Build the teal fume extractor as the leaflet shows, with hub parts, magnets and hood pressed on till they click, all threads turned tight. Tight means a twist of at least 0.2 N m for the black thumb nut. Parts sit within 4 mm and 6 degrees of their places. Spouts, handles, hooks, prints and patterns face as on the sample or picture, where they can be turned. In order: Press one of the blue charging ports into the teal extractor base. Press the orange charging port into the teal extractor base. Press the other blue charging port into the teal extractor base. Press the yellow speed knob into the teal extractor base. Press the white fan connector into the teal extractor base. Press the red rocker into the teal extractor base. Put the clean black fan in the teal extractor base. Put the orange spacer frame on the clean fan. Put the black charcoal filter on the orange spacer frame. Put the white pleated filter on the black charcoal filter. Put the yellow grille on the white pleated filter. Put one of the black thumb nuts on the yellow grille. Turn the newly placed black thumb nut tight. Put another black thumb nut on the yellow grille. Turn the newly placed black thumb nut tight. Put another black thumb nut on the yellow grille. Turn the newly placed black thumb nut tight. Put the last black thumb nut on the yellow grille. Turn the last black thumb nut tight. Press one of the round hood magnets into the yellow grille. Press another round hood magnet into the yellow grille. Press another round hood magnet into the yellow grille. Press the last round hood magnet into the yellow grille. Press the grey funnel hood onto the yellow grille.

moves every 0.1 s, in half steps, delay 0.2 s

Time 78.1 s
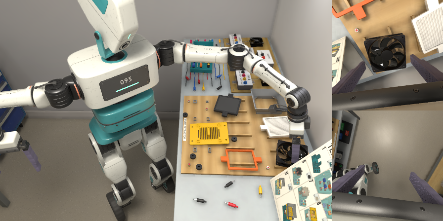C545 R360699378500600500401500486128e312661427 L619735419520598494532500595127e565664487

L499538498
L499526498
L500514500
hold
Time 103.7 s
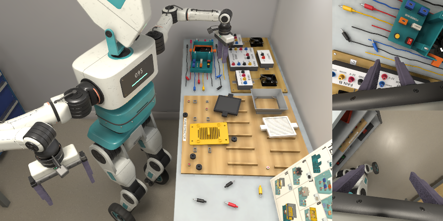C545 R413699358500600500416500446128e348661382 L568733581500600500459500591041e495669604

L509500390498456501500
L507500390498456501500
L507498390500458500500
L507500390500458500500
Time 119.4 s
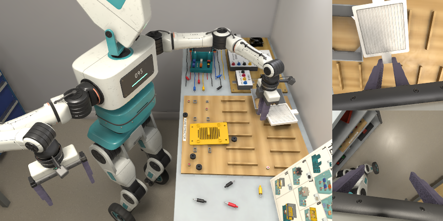C545 R413700357500600500416500446128e348661382 L595732467500600500516500401025e554666528

L478498608501444502500
L478498610501444502500
L478500610501444502500
L478496608501444502500
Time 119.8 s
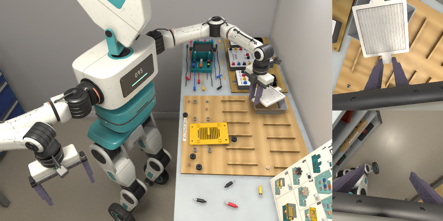C545 R413699358500600500416500446128e348661382 L591729490501600500554499416025e551663551

L478496608501444502500
L480496607500446500500
L480498607502446499500
L479498605502444501500
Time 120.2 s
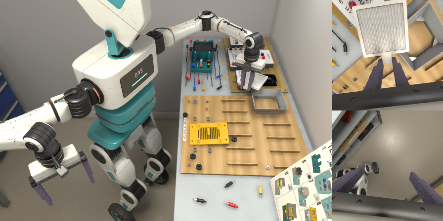C545 R413699358500600500416500446128e348661382 L586728514500600499584499446025e541664571

L479498605501444502500
L480496607501446502500
L478496608502446501500
L478498608502446501500
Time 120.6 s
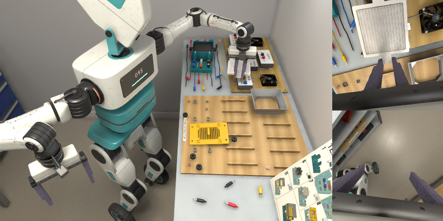C545 R413699358500600500416500446128e348661382 L582728537500600499599500486025e528666587

L480498607500446500500
L480496607500444500500e438510532
L480496607502444499500e443514526
L480498607502446501500
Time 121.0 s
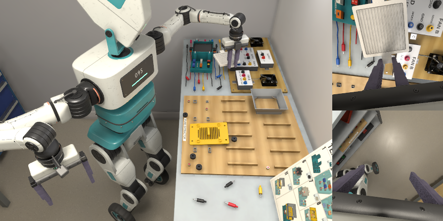C545 R413699358500600500416500446128e348661382 L577727561500600499596500527025e513668597

L480498607502446501500
L480498607500444500500
L479500605500444500500
L480500607502446501500e471504508
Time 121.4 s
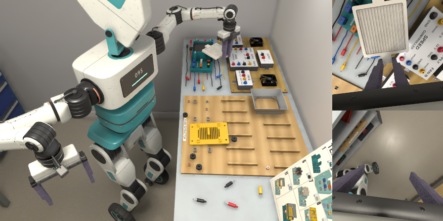C545 R413699358500600500416500446128e348661382 L572727584500600499577500564025e501670602

L480500607502446501500e474506505
L479500605502446499500e483504505
L480502599502448499500e488500503
L483506588502456501500
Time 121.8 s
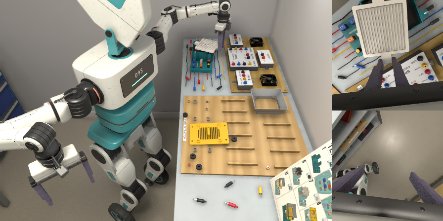C545 R413699358500600500416500446128e348661382 L568727608500600499543501590025e494671604

L491512557502470499500
L496516530502484499500
L497510513
hold
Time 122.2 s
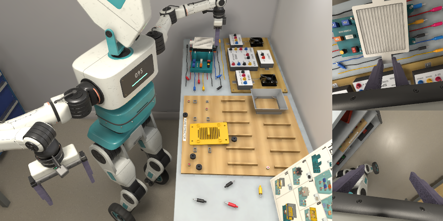C545 R413699358500600500416500446128e348661382 L565729624500600499516500599025e493671605

hold
hold
hold
L501500498
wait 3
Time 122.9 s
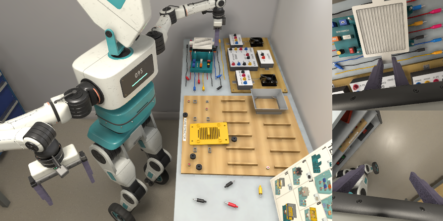C545 R413699358500600500416500446128e348661382 L565730625500600500515500599025e492671605

L501504498495498497500
L503510497490498492500
L502512499490498494500
L498510501
